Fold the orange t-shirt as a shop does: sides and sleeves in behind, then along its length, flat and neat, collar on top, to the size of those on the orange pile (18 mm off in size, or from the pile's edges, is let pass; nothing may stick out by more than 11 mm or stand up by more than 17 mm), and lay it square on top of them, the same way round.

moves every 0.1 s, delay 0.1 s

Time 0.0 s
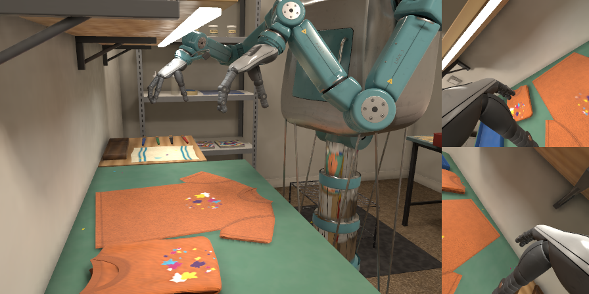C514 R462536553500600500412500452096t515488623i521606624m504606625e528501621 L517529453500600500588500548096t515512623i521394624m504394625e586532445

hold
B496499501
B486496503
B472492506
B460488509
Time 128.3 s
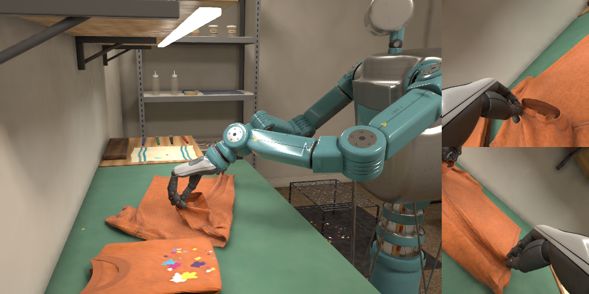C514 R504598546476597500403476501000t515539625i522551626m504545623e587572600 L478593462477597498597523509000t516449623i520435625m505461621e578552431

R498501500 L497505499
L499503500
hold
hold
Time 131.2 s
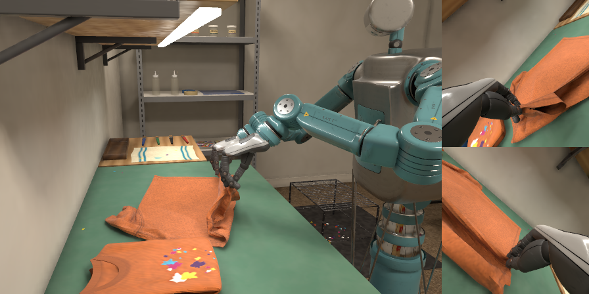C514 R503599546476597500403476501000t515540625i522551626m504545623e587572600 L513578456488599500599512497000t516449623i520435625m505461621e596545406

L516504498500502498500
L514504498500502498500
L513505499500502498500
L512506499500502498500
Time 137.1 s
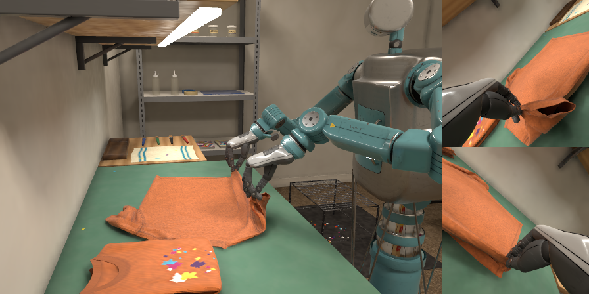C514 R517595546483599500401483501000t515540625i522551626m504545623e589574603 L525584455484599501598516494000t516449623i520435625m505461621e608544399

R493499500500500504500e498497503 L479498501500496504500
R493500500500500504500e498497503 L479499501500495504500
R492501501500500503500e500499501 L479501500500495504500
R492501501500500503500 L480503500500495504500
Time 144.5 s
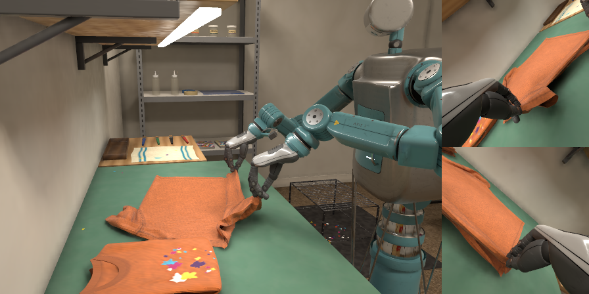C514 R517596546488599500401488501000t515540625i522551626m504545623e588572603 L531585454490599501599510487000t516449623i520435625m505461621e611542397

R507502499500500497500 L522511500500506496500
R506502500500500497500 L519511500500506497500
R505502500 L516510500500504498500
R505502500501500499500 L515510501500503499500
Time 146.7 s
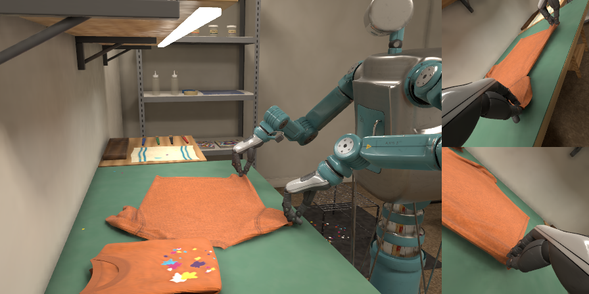C514 R524599545494600500400494501000t515540625i522551626m504545623e590574603 L552601455493600502596507472000t516449623i520435625m505461621e624537392

L502501499t499529502i501491501m499467505
L502501499t499528501i500488501m500480502
L502501500t499519500i500493501m501489500
L502500500t500508500i500498500
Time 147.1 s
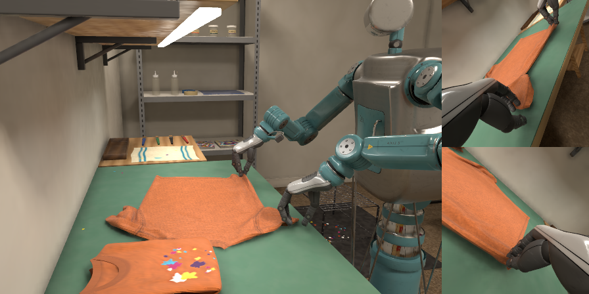C514 R524599545494600500400494501000t515540625i522551626m504545623e590574603 L553602454493600502596507472029t516473625i521428626m503430626e624537392

L503500499t500503500
L503500499
L503500499
L503499499
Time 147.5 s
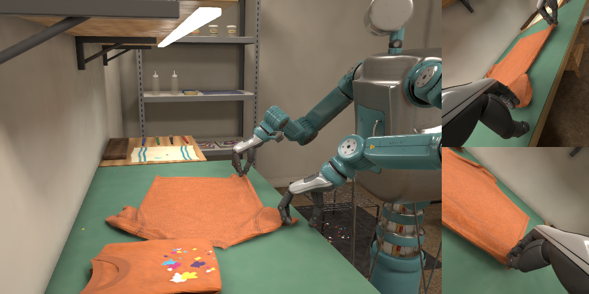C514 R524599545494600500400494501000t515540625i522551626m504545623e590574603 L554602454493600502596507472040t515481624i521425626m504426625e625536391

L503499499
L503498499
L503498499
L502497499500501500500
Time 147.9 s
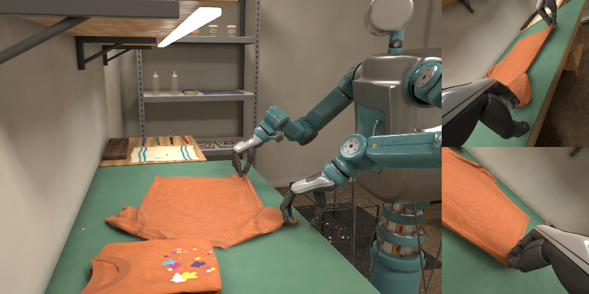C514 R524599545494600500400494501000t515540625i522551626m504545623e590574603 L555601454493600502596507472040t515480624i521425626m504426625e626534391

L501496500500502500500
L500494500500504499500
L500492501500504499500
L500490500500504499500
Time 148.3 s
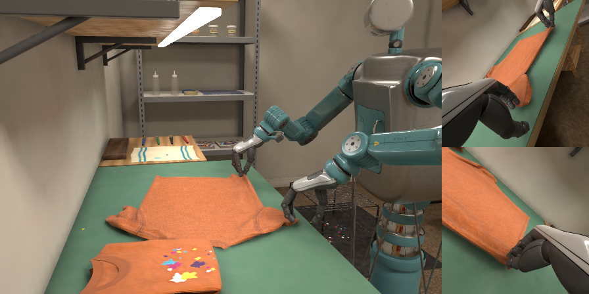C514 R524599545494600500400494501000t515540625i522551626m504545623e590574603 L556600454494600502595506469040t515480624i521425626m504426625e626532390

L500488500500504499500
L500488500499504499500
L500489500499504499500
L500490500500503499500
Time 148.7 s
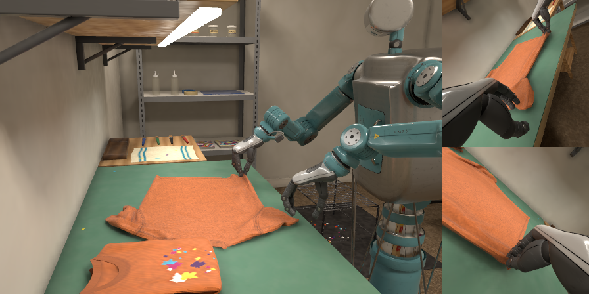C514 R524599545494600500400494501000t515540625i522551626m504545623e590574603 L556595454495600502593505463040t515480624i521425626m504426625e627530390

L499491500500502499500
L500495500
hold
L500500500
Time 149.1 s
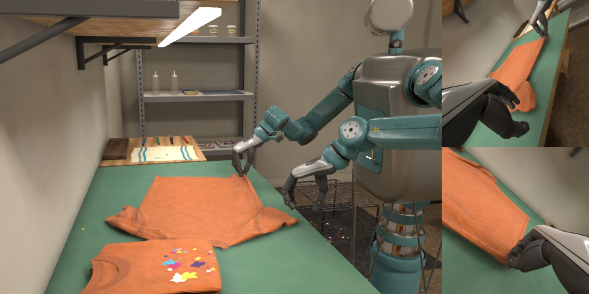C514 R524599545494600500400494501000t515540625i522551626m504545623e590574603 L556591454497600501592503460040t515480624i521425626m504426625e627528390

hold
Lt500497500i500503500m500503500
L497502503500502500500t500494499i500504499m500502499
L494505506500504500500t500498500i500503500m500502500
L492507508500506500500t500494499i500504499m500502499
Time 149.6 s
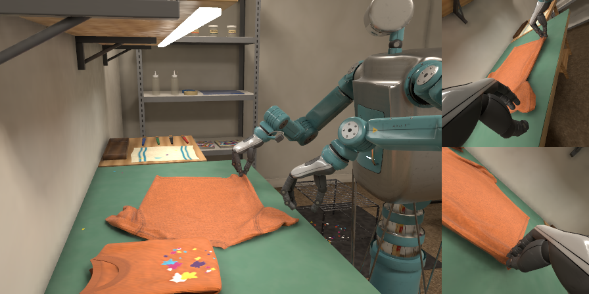C514 R524599545494600500400494501000t515540625i522551626m504545623e590574603 L555592455497600501591503458034t515477624i521428625m504428625e626529390

L491507510500507499500t501489498i499508499m500504499
L491507510500507499500t500501500i500499500m499500500
L491508509500507500500m500499501
L493509507500508500500m500498501
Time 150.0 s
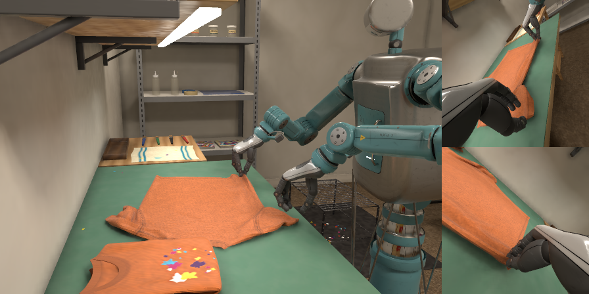C514 R524599545494600500400494501000t515540625i522551626m504545623e590574603 L552595459498600502586502450026t516472623i521432625m504430625e622535392

L495509505500508500500
L498509503500505500500t500502501
L500509501
L500508500
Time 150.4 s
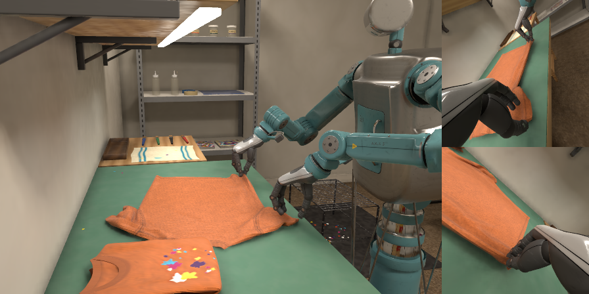C514 R524599545494600500400494501000t515540625i522551626m504545623e590574603 L550599461498600502581502442034t515478624i521429625m504429625e619539393

L500507500
L500507500
L500506499e498499501
L500505499
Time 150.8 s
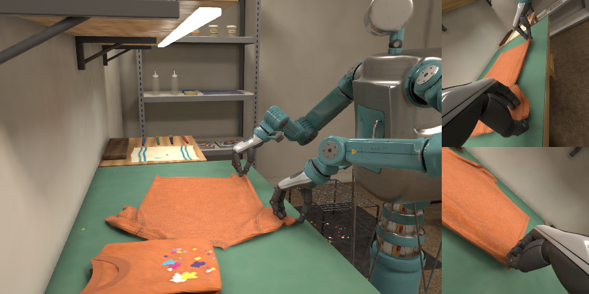C514 R524599545494600500400494501000t515540625i522551626m504545623e590574603 L550602461498600502581502442034t515478625i521428625m504429625e619540394

L500503500
hold
L500502500
Lt500499500
hold
Lt500496499i500502500m500502500
L499502501t500494500i500504500m500505500
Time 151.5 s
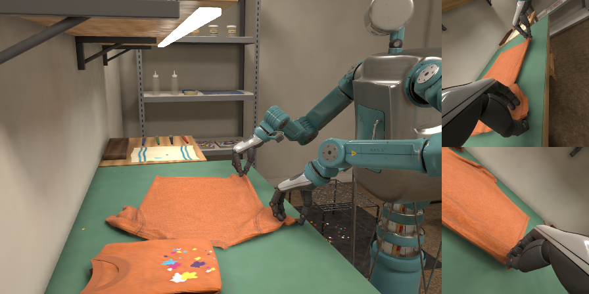C514 R524599545494600500400494501000t515540625i522551626m504545623e590574603 L550603460498600502581503442034t515478625i521429625m504429625e619540394

L498502502
L498502502t500496500i500504500m500505500
L498502502t500494500i500504500m500505500
L497502502i500504500m500505500
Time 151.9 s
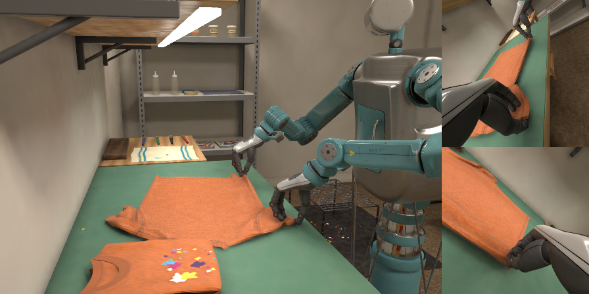C514 R524599545494600500400494501000t515540625i522551626m504545623e590574603 L549603461498600502581502442027t515476625i521433625m504434625e618540394

L497502502t500493499i500504500m500505500
L497502502t500493499i500504500m500505500
L497502502t500493499i500504500m500505500
L498502502t500495500i500504500m500505500
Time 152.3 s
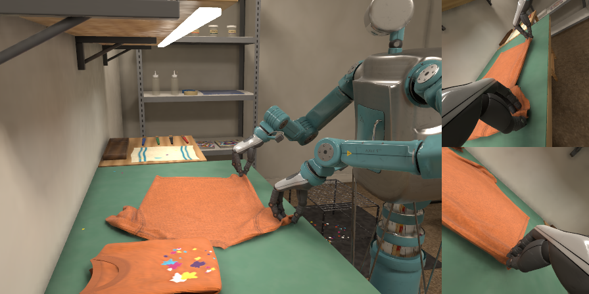C514 R524599545494600500400494501000t515540625i522551626m504545623e590574603 L548603462498600502581502442015t515469624i521439625m504440625e617541395

L498502502t500496500i500503500m500505500
L498502502t500496500i500503500m500505500
L498502502t500495500i500503501m500505500
Lt500495500m500505500
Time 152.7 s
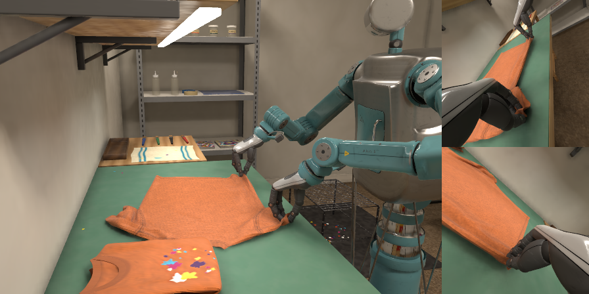C514 R524599545494600500400494501000t515540625i522551626m504545623e590574603 L547603463498600502581503442005t515465625i521444625m504446625e616542395

Lt500495500i500503501m500505500
Lt500494499i500504500m500505500
Lt500492500i500505500m500505500
Lt500495499i500506499m500501499
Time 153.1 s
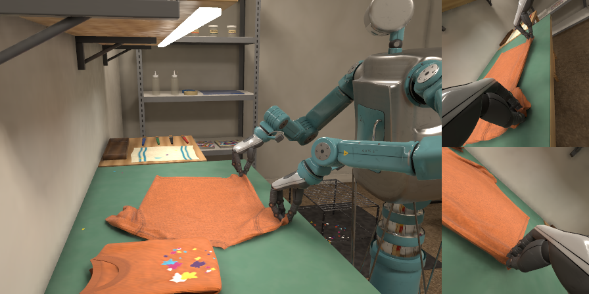C514 R524599545494600500400494501000t515540625i522551626m504545623e590574603 L546603463498600502581503442000t515463625i521447626m504449626e616543396

Li500504499m500502499
L501503499t501483494i499510496m500507497
Lt502472489i498516493m501511496
Lt504464483i498521490m501512494
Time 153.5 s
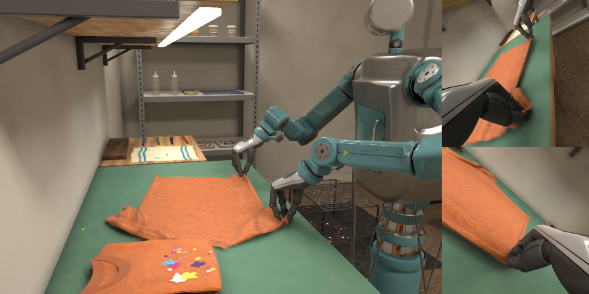C514 R524599545494600500400494501000t515540625i522551626m504545623e590574603 L546603463498600502581503442000t515463626i521450626m504451626e616543396

Lt504463483m501511494
hold
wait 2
L501501500
L501499500
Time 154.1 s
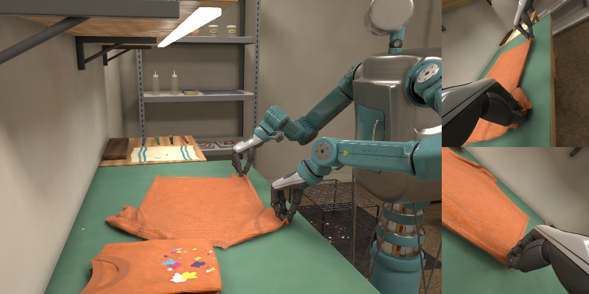C514 R524599545494600500400494501000t515540625i522551626m504545623e590574603 L546603463498600502581503442000t516463626i521450626m507452626e616543396

L501497500
L501495500
L500494500500500501500
L500493500
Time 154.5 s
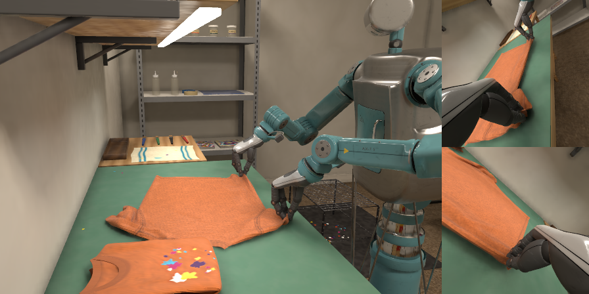C514 R524599545494600500400494501000t515540625i522551626m504545623e590574603 L547601463498600502581503442000t516463626i521450626m508452626e616542395

L501494499500501500500
L502495499500502500500
L505495498501502500500
L507496496501502500500
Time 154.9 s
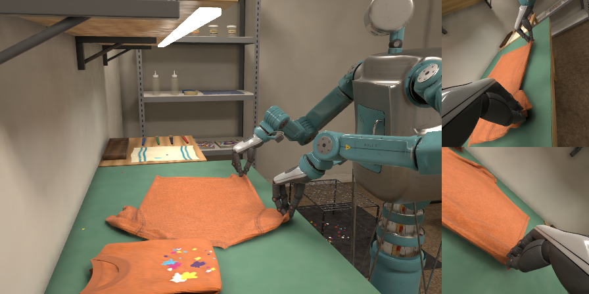C514 R524599545494600500400494501000t515540625i522551626m504545623e590574603 L547599463497600502580503440000t516463626i521450626m508452626e616541395

L509497495500502500500
L509497495500502500500
L508498495
L507499496500501500500
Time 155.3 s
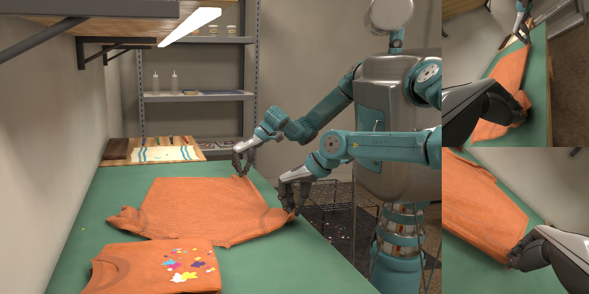C514 R524599545494600500400494501000t515540625i522551626m504545623e590574603 L551597460497600502578504438000t516463626i521450626m508452626e619537393

L504500498
L502500499
hold
hold
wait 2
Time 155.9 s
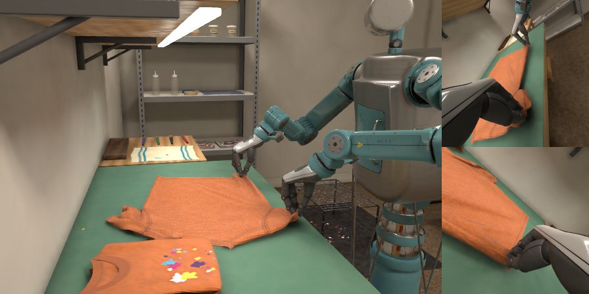C514 R524599545494600500400494501000t515540625i522551626m504545623e590574603 L552597460497600502578504438000t516463626i521450626m508451626e621535392

R501500500 L498498500500499500500
R502499500 L495497500500497500500
R503499501 L494496501500496500500
R503499501 L494495501500496501500
R503499501 L493495501500496501500
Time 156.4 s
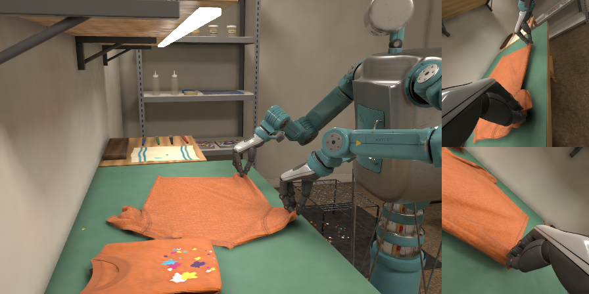C514 R525599545494600500400494501000t515540625i522551626m504545623e591574603 L551596460497600502580504440000t516463626i521450626m508452626e620536392

R503498501500499500500 L492495501501496501500
R503498501 L491494502501495501500
R502498501500499501500 L490494501500495501500
R502498501 L489494501500495501500
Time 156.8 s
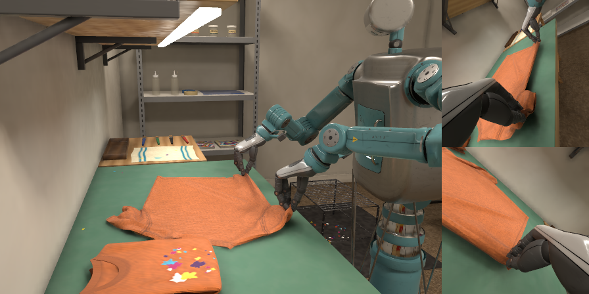C514 R526598545494600500400494500000t515540625i522551626m504545623e591575604 L547594460495600503584506446000t516463626i521450626m508452626e619537393

L488495501501494501500
R500498500500500501500 L488495501501492502500
R499498500500500502500 L487495501501491502500
R497497500500500503500 L485495501501491503500
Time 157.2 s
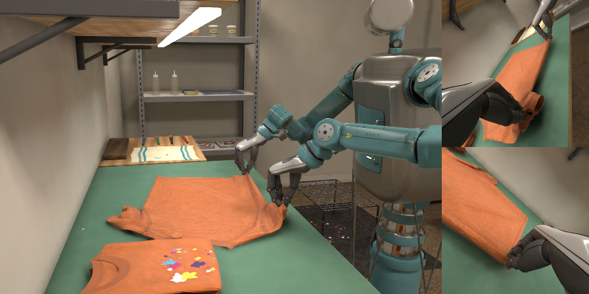C514 R527598546493600500400493500000t515540625i522551626m504545623e592575605 L542591461493600503588507454000t516463626i521450626m508452626e616539394

R496497500500500503500 L484495501500491503500
R494497501499500503500 L483495500500490503500
R493498501499500503500 L482495500501489503500
R492498501500500503500 L482495500501489503500
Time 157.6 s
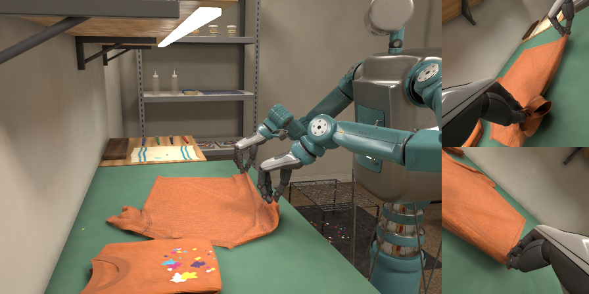C514 R525596546489599500401489499000t515540625i522551626m504545623e592574605 L535589461489599503594511467000t516463626i521450626m508452626e612543397

R491498500500500503500 L482496500501490503500
R491498500500500503500 L482497500501490503500
R491499501500500503500 L482498500501489503500
R492500500500500503500 L483499500500489503500e487508510
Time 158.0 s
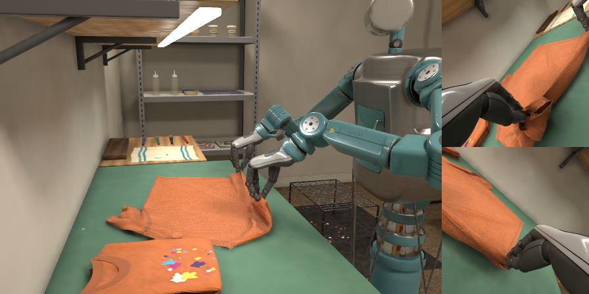C514 R521596546484599500401484500000t515540625i522551626m504545623e591574605 L527587461485599503597516482000t516463626i521450626m508452626e608548401

R492500500500500503500 L484501500500489502500
R492500500e497497502 L485502500500489502500
R491501501500500502500 L485503500499489502500
R491501501500500503500 L485504500499489502500
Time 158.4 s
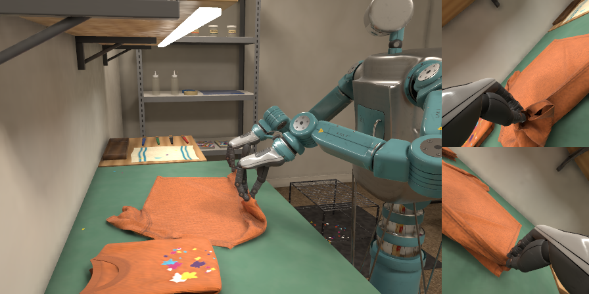C514 R517596546481598500402481499000t515540625i522551626m504545623e590573605 L520587461481598501598519498000t516463626i521450626m508452626e602552406

R491501500500500503500 L485504501500489502500
R491501500500500502500 L486505500500490502500
R491502500500500502500 L487505500499490502500
R492502501500500503500 L488505500499490502500
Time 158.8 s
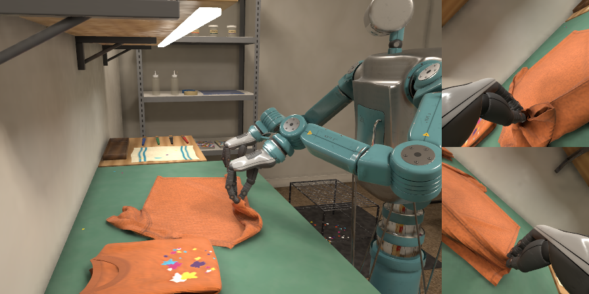C514 R513596546477597500403477499000t515540625i522551626m504545623e589573605 L514589461479598497597521514000t516463626i521450626m508452626e597556412

R493501500 L489505501500490502500
R494502501500500502500 L490505501500492502500
R494501500 L490505500500493501500
R494502501 L490505500500494500500
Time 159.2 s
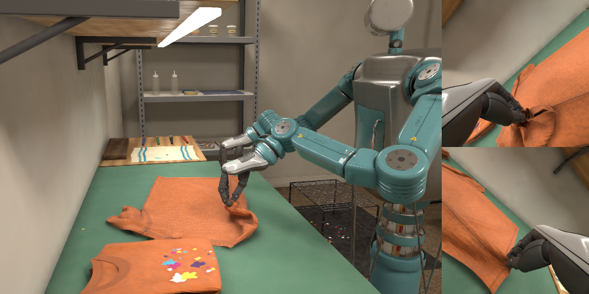C514 R510597547474597500403474499000t515540625i522551626m504545623e589573604 L509591461477597494593524527000t516463626i521450626m507452626e593560418

R494502500 L491505500500494500500
R495502500 L492505500500495500500
R495502501 L492505500500495500500
R495502501500500501500 L493505500500495500500
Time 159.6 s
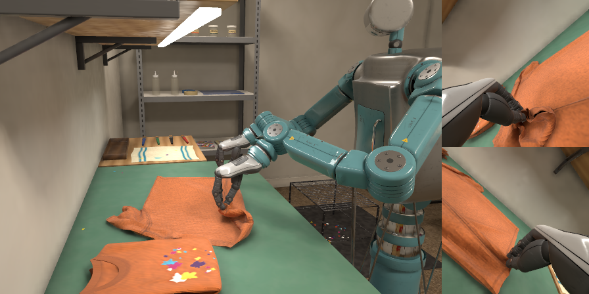C514 R507597547474596500404474499000t515540625i522551626m504545623e588572604 L505594461478597492591524535000t516463626i521450626m507452626e590561423

R496502500 L494505500499495500500
R497502500 L495504500500496500500
R497502501 L495504500500496501500
R497502501 L495504500500497501500
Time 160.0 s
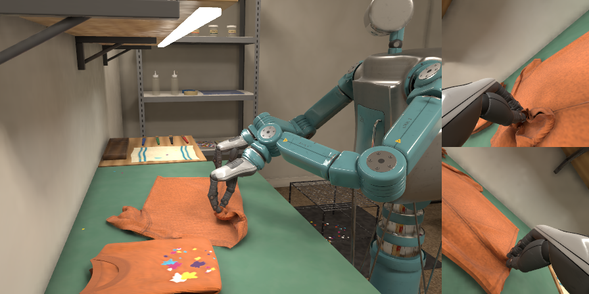C514 R506598547473596500404473499000t515540625i522551626m504545623e588572603 L502596461479597490588524541000t516463626i521450626m507452626e588562426

R497502500 L496504500500497500500
hold
hold
hold
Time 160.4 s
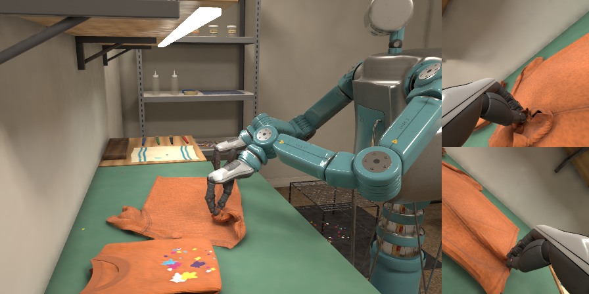C514 R504599547473596500404473499000t515540625i522551626m504545623e588572603 L500597461479597489586524545000t516463626i521450626m507452626e587563429

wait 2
Rt503529486i497480490m501497497 Lt502467486i499516493m498509494
Rt501512494i498495497m500508501 L499501500500501500500t500485493i500503497m497498498
R499500500t500491499i499511499m500518502 L499501500500501499500t499505498i501488500m496484499
R498500500500500499500t500484499i500516500m500522502 L499501500500501499500t498513499i501483501m497478502
